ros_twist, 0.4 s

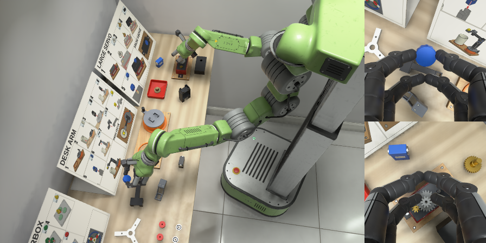R 604 -6 94, 53 -12 -84, -22 -98 0, 0, tips 18 -8 146, 18 5 146, -18 15 146, -18 -13 147. L 416 638 154, 37 39 -85, 73 -68 0, 23, tips 18 20 147, 18 -19 146, -18 -7 142, -18 7 142. Base. Camera 14 884 1276, 28 -42 -86, -86 -51 -3

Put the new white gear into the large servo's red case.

right_twist: {linear: {x: -0.001, y: -0.001, z: -0.016}, angular: {x: 0.00, y: 0.00, z: -0.01}}
right_gripper: {position: 0.000}
right_thumb: {thumb_x: 0.000, thumb_y: 0.000, thumb_z: 0.000}
right_index: {index_x: 0.000, index_y: 0.000, index_z: 0.000}
right_middle: {middle_x: 0.000, middle_y: 0.000, middle_z: 0.000}
right_ring: {ring_x: 0.000, ring_y: 0.000, ring_z: 0.000}
left_twist: {linear: {x: 0.000, y: 0.000, z: 0.000}, angular: {x: 0.00, y: 0.00, z: 0.00}}
left_gripper: {position: 0.008}
left_thumb: {thumb_x: 0.000, thumb_y: 0.000, thumb_z: 0.000}
left_index: {index_x: 0.000, index_y: 0.000, index_z: 0.000}
left_middle: {middle_x: 0.000, middle_y: 0.000, middle_z: 0.000}
left_ring: {ring_x: 0.000, ring_y: 0.000, ring_z: 0.000}
cmd_vel: {linear: {x: 0.000, y: 0.000}, angular: {z: 0.000}}
